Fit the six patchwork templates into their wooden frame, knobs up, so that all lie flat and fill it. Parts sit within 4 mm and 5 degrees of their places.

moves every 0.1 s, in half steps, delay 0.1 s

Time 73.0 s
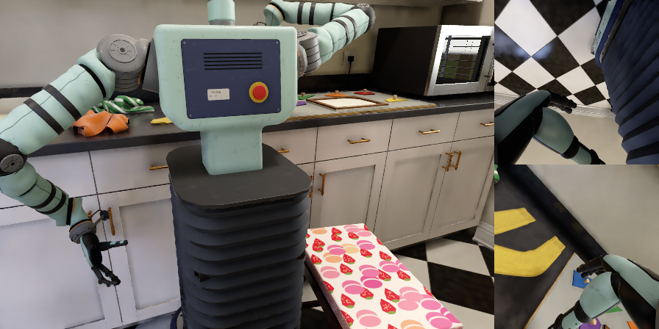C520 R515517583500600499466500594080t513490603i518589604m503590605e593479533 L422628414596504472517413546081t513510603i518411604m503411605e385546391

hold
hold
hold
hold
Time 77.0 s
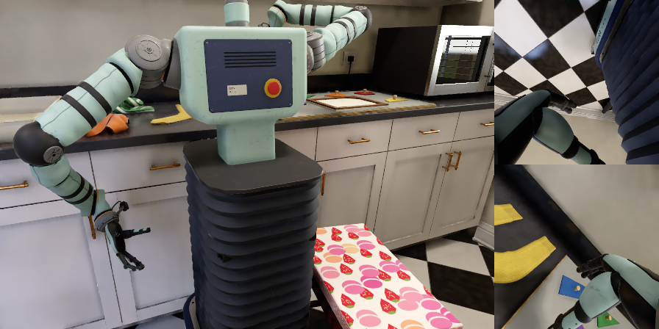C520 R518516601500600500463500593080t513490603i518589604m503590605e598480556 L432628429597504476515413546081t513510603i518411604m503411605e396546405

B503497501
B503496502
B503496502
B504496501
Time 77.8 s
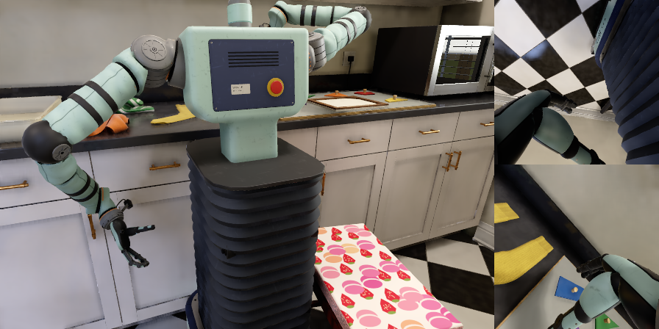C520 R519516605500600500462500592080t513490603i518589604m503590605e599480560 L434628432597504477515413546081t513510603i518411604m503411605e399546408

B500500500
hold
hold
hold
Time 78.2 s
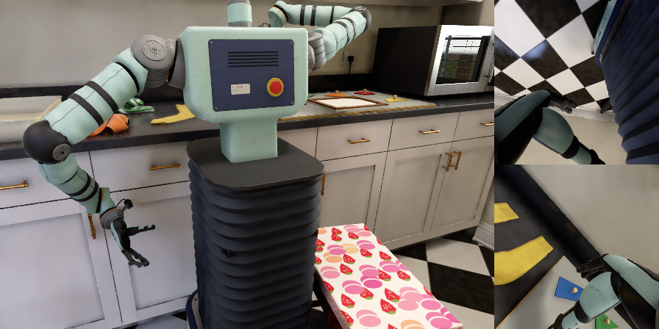C520 R519516605500600500462500592080t513490603i518589604m503590605e599480561 L434628432597504477515412546081t513510603i518411604m503411605e399546408

hold
hold
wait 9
R502498499
R505504509t500506501i500494501m500494500
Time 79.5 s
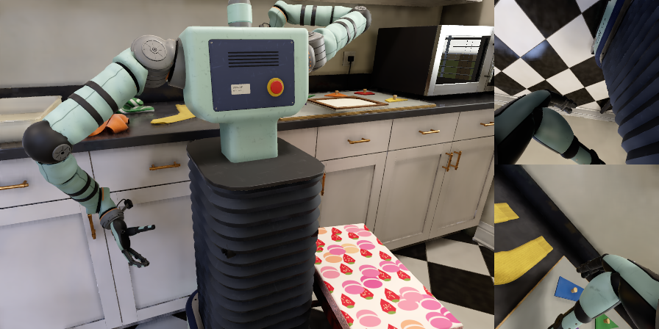C520 R519516605500600500462500592080t513490603i518589604m503590605e599480561 L434628432597504477515412546081t513510603i518411604m503411605e399546408

R507514521t500511501i500489501m500488500
R510530541503500501500t500511501i500488501m500488500
R515546561503502501500t500512500i500489500m500488500
R519560580503502501500t500511500i500489500m500488500
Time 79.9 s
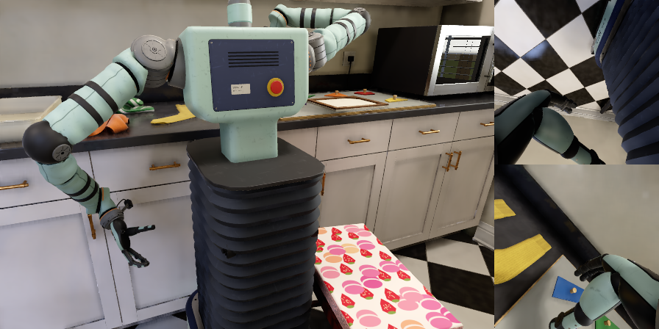C520 R520520610500600500462500592067t513499605i518578606m503579605e599481562 L434628432597504477515412546081t513510603i518411604m503411605e399546408

R520568593t500512500i500490500m500488500
R522576598505502502500t500507500i500493500
R523580596t501511499i500494499m500497499
R521578584504502501500t500500499i500498500m500498500
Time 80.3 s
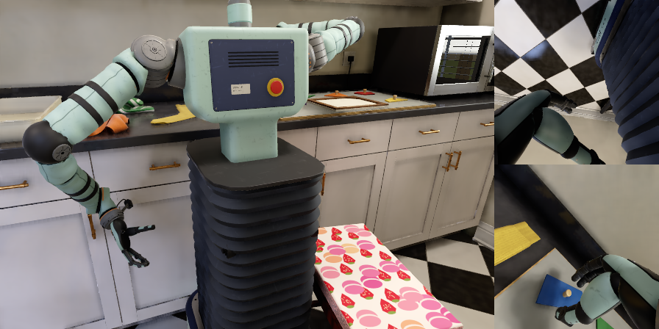C520 R524536630499600501463499593041t513512605i518566606m503566605e595488567 L434628433597504477515412546081t513510603i518411604m503411605e399546408

R518572570504502501500t500503500i500497500m500497500
R513556549505502502500t501513497i500490498m500494499
R508536529t500501500i500498500m500498500
R505516513t500506499i500496499m500497499
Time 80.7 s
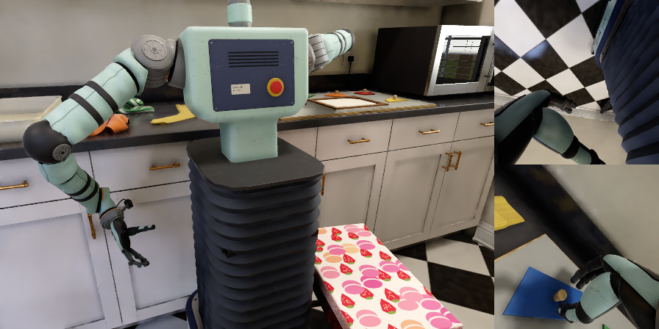C520 R527552646498600502464497593030t513518604i518560605m504562605e590497573 L434628433597504477515413546081t513510603i518411604m503411605e399546408

Rt499495502i500504501m500501501
R502498499502500499500t499496501
hold
R501498497t500498500
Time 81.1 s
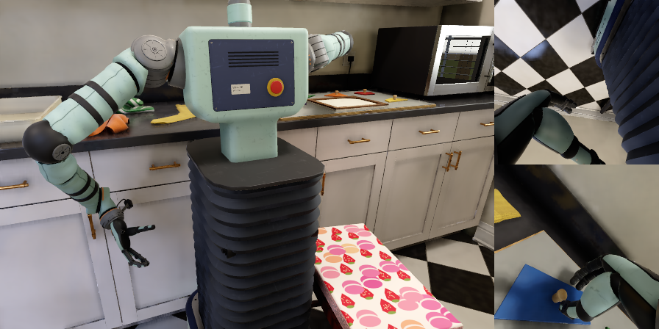C520 R528554648498600504464496593029t513519604i518560605m503561605e589498574 L434628432597504477515412546081t513510603i518411604m503411605e399546408

R499496492 B502500499
R500496487 B506500497
R499498485500498500500 B509500496
R495500487 B509500496
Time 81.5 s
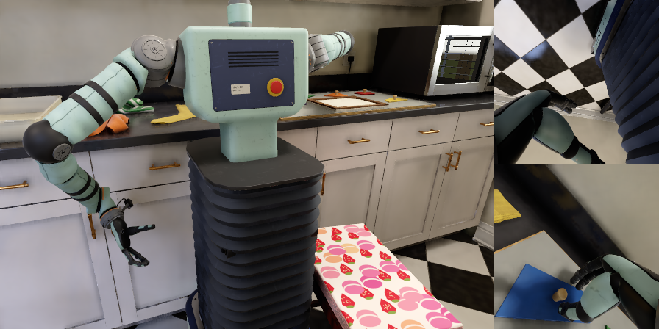C520 R528554647498600504465495594031t513517604i518561605m503561605e590498574 L434628434597504477515412546081t513510603i518411604m503411605e398546410

R496498489 B508500497
B505500498
hold
hold
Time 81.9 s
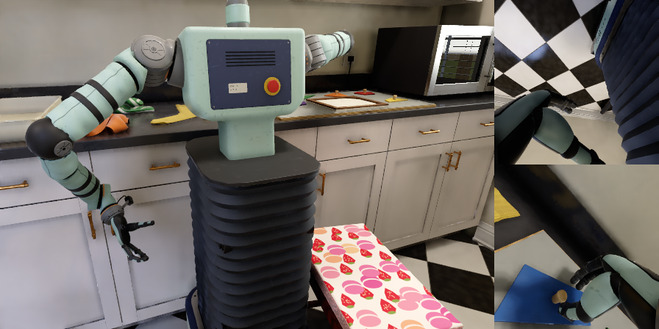C520 R527554649499600504465496594031t513517604i518561605m503561605e591498575 L432628438597504476515413546081t513510603i518411604m503411605e396546414

hold
R499498498
hold
hold
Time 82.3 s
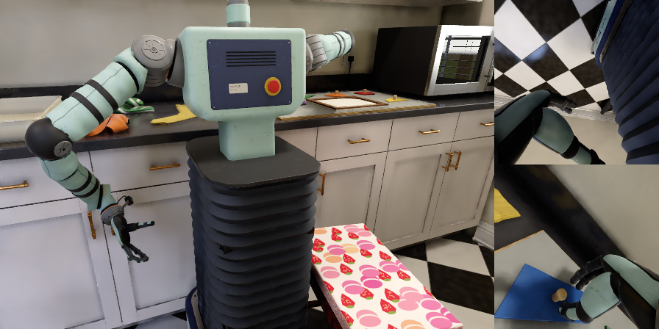C520 R528554648498600504465496594031t513517604i518561605m503561605e591498575 L432628437597504476515412546081t513510603i518411604m503411605e396546414

hold
hold
R501512497t500505500i500495500m500495500
R501528497
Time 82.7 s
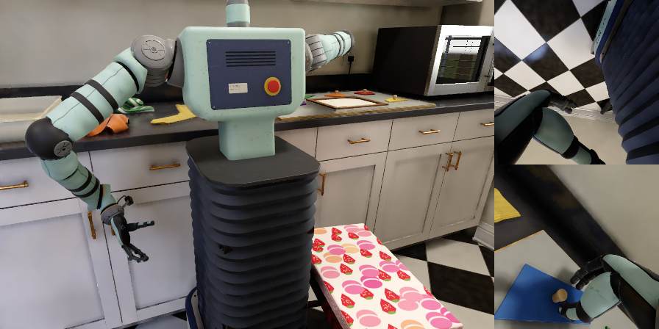C520 R528554648498600504465496594031t513517604i518561605m503561605e591498575 L432628438597504476515412546081t513510603i518411604m503411605e396546414

R501528497t500505500i500495500m500494500
R499518498t500504500i500495500m500494500
R499506498t500504500i500495500m500494500
Rt500504500i500494500m500494500
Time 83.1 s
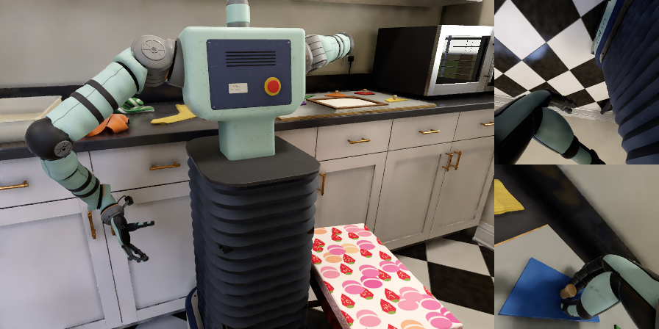C520 R527560648498600504465496594020t513523604i518555605m504555606e590500576 L432628438597504476515413546081t513510603i518411604m503411605e396546414

Rt500504500i500494500m500494500
Rt500504500i500494500m500494500
Rt500499500i500499500m500494500
R501496497t500502499i500496499m500499499
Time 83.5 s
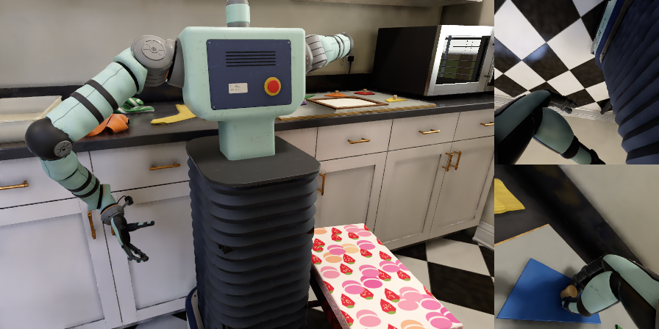C520 R527560648498600504465496594010t513526605i518550606m504547606e590500576 L432628438597504476515412546081t513510603i518411604m503411605e396546414

R501486497t500507498i500494498m500499499
R501472497t501509498i500493498m500500499
R499460498500504500500m500499499
R499452498500510500500
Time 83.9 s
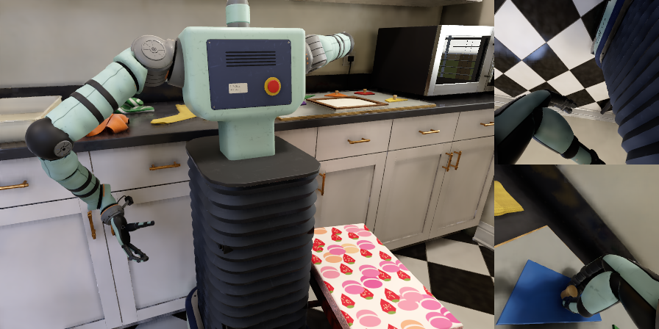C520 R528558648498600504465496594007t512527604i518549606m504545605e591499576 L432628438597504476515413546081t513510603i518411604m503411605e396546414

R501454497500522500500
R501460497500534500500
R500474500500546500500
R499488498500552500500
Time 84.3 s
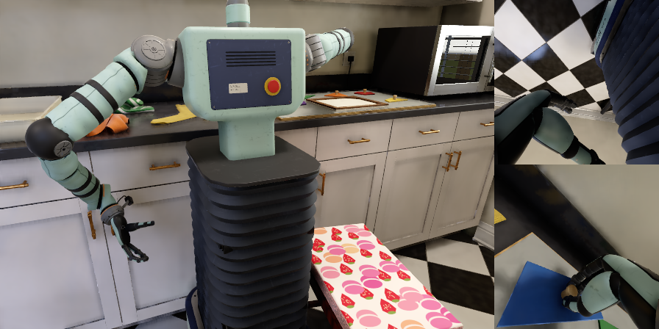C520 R528548648499600504481496598007t512527604i519549606m503544604e590495576 L432628438597504476515412546081t513510603i518411604m503411605e396546414

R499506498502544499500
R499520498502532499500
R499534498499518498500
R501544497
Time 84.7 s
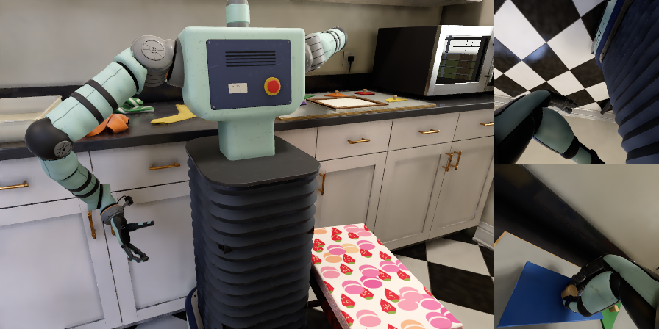C520 R527550648500600505514495599007t512527604i519549606m503544604e585495579 L432628438597504476515412546081t513510603i518411604m503411605e396546414

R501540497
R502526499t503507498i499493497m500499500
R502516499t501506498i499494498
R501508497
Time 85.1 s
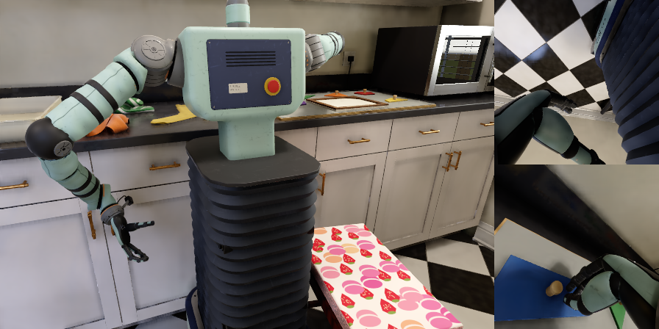C520 R528559648501600504516496599000t513532603i518544604m504544604e583499580 L432628438597504476515412546081t513510603i518411604m503411605e396546414

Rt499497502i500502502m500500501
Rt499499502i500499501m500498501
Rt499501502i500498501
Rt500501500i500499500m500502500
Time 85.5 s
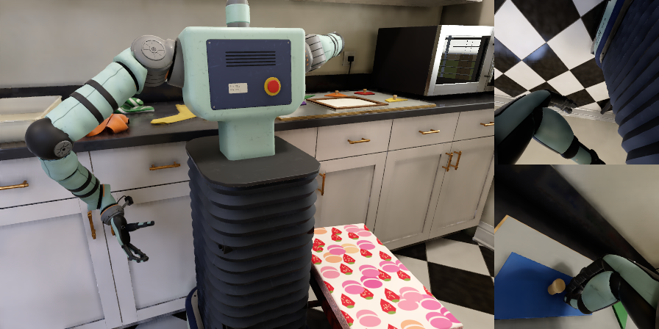C520 R528560648501600504516496599000t513531604i518544605m503543605e583499580 L432628438597504476515412546081t513510603i518411604m503411605e396546414

R501490497t500494500i500509500m500511500
R501480497t500488499i500517500m500516500
R499468498500498500500t500486500i500517500m500515500
R499458498500496500500m500510500
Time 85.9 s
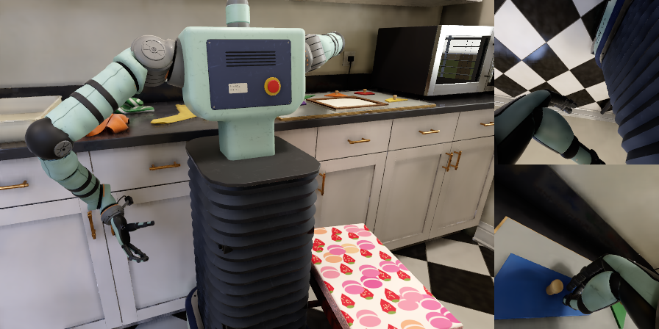C520 R528558648501600504516496599011t513527605i518551606m503552605e583499580 L432628438597504476515412546081t513510603i518411604m503411605e396546414

R497456497500488500500
R492460496500476500500
R488476496500464500500
R486494496501456502500t500499500
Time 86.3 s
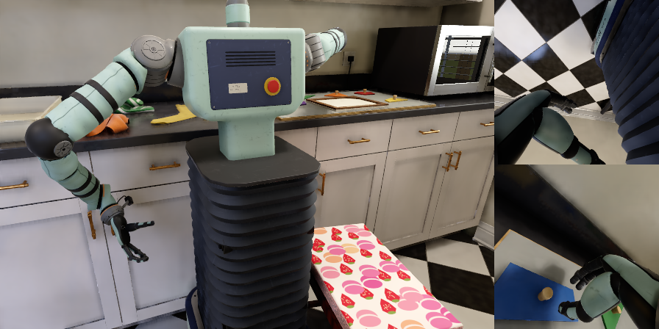C520 R526550647501600504506496600031t513518605i518561606m503561605e585495579 L432628438597504476515412546081t513510603i518411604m503411605e396546414

R486506496501456502500
R488514496500460500500
R492518496500470500500
R495516498501482502500
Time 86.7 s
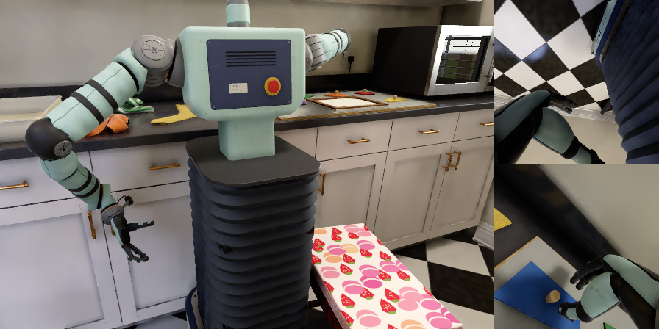C520 R523551647499600504473496596031t513517605i518561606m503561605e588496577 L432628438597504476515412546081t513510603i518411604m503411605e396546414

R497508497499490503500
hold
R501498497
hold
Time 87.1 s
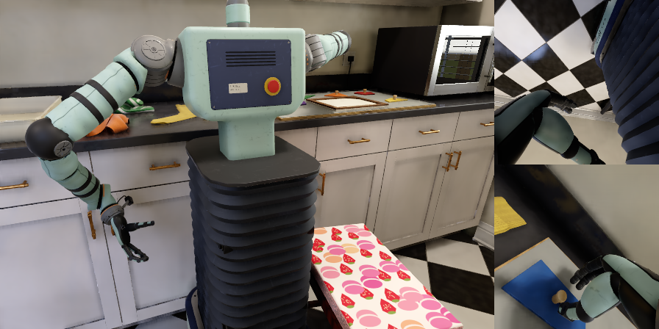C520 R522554647498600504464496593032t513517605i518561606m503561605e588498577 L432628438597504476515412546081t513510603i518411604m503411605e396546414

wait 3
R503496497
hold
R501496497
hold
hold
R500514500t500504500i500495500m500496500
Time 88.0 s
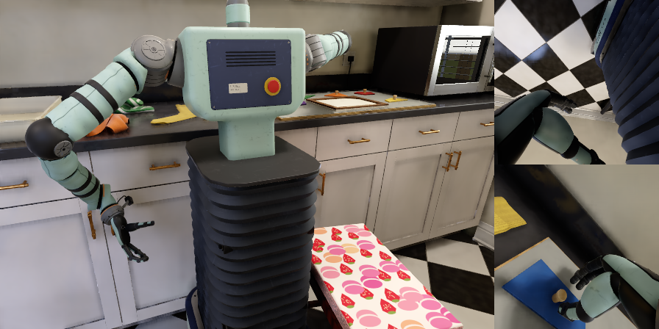C520 R522553646498600504465496593032t513517605i518561606m503561605e589498577 L432628438597504476515412546081t513510603i518411604m503411605e396546414

R500530500t500505500i500494500m500495500
R499528498t500505500i500494500m500495500
R499518498t500505500i500494500m500495500
R501508497t500504500i500494500m500495500
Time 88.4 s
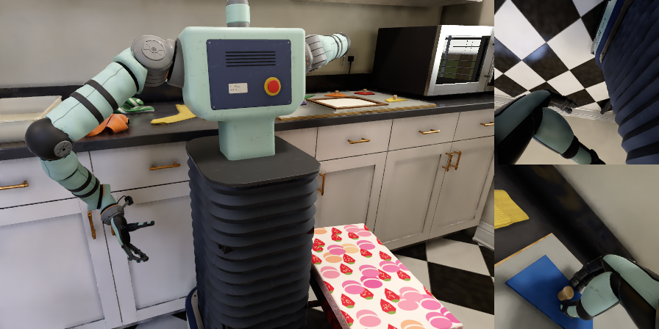C520 R522559647498600504465496593022t513521605i518556606m503557605e588500577 L432628438597504476515412546081t513510603i518411604m503411605e396546414

R501500497502500499500t500504500i500494500m500495500
Rt500504500i500493500m500495500
Ri500498499m500495500
Rt500499500i500499499m500495500
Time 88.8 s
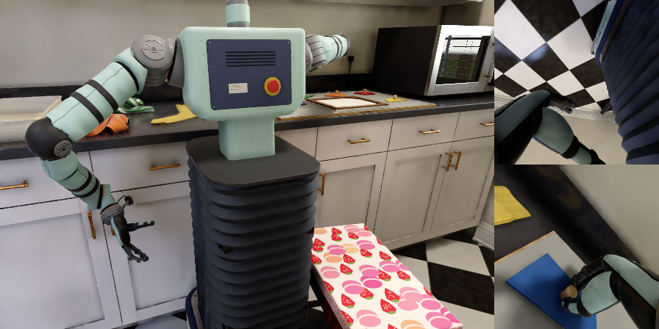C520 R522560647498600504465495593013t513525605i518550606m503551605e588501578 L432628438597504476515412546081t513510603i518411604m503411605e396546414

R501494497m500495500
R501484497m500495500
R501472497t500504499i500498499m500500499
R505462496500502500500t501508498i499496499m500500499
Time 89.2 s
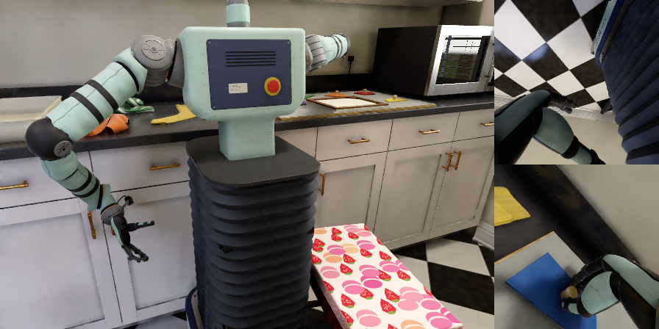C520 R522559647498600505465495593011t513524605i518550605m503545605e588500577 L432628438597504476515413546081t513510603i518411604m503411605e396546414

R511454496500508500500t501509498i499495499m500500499
R525452491500520500500
R542460486500534500500i500494498
R561474481500548500500
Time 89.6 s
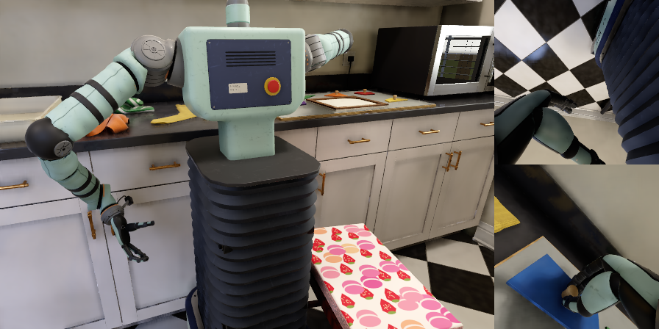C520 R525550646499600505472495596007t513527604i517550606m503545605e590496575 L432628438597504476515412546081t513510603i518411604m503411605e396546414

R574488476498558501500
R582494474497566499500
R586496474499568498500
R586498474499568498500
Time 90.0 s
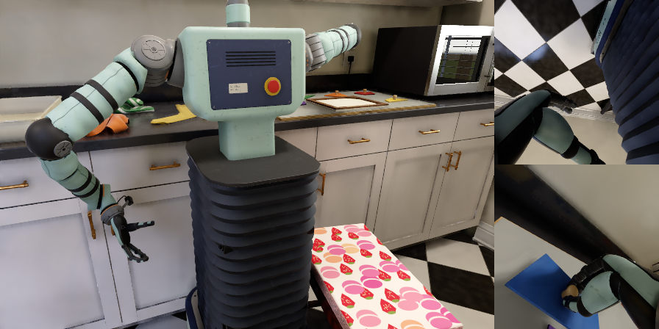C520 R541547641500600504514496599007t512527604i518549605m503545605e596492570 L432628438597504476515412546081t513510603i518411604m503411605e396546414

R586498474499570498500
R586498472499570498500
R588498472499570498500
R588498474499570498500
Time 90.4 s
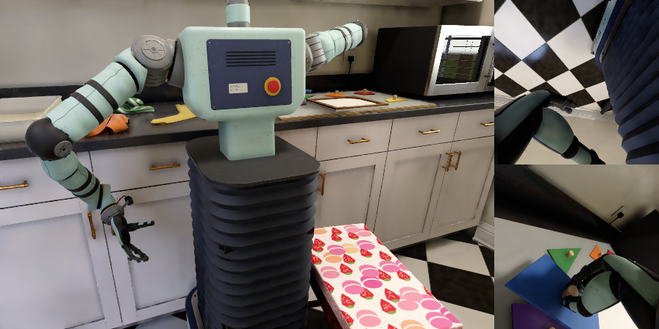C520 R560547636502600504562496578007t512527604i518549605m503545604e599490567 L432628438597504476515412546081t513510603i518411604m503411605e396546414

R586498474499570498500
R586498474499570498500
R586498472500570500500
R586498472500570500500
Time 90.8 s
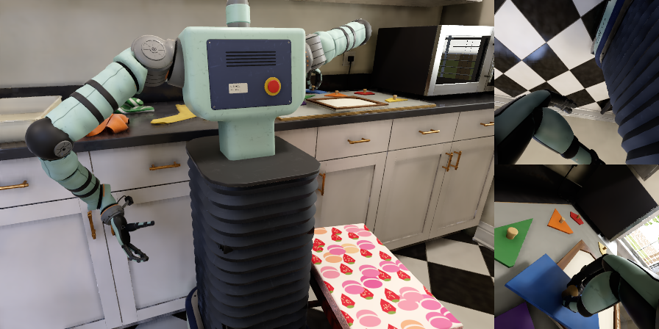C520 R579547630504600502593496536007t512527604i518549605m503545604e602489564 L432628438597504476515412546081t513510603i518411604m503411605e396546414

R588496474497568499500
R588498474497568499500
R586498474499570498500
R586498472499570498500
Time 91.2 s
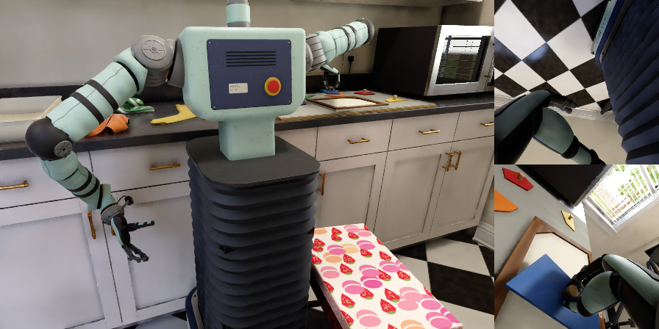C520 R598547624504600499599496484007t512527604i518549605m503545604e603489562 L432628438597504476515412546081t513510603i518411604m503411605e396546414

R588498472499568498500
R588498472499568498500
R584496473500566500500e490506514
R574496476500558500500e485506518
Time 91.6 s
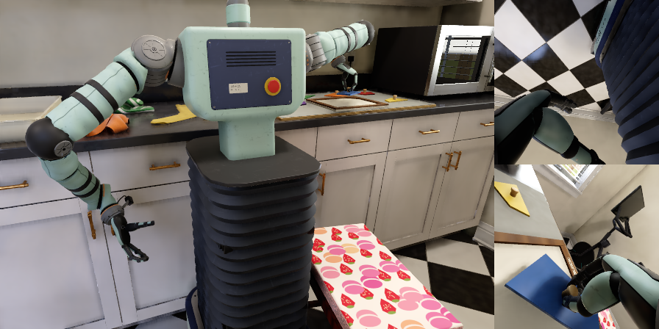C520 R617547618503600497576496435007t512527604i518549605m503545604e603490563 L432628438597504476515412546081t513510603i518411604m503411605e396546414

R561498481501550497500e480508522
R543512485501536497500e486520522
R526526491501522497500
R514530493499510498500
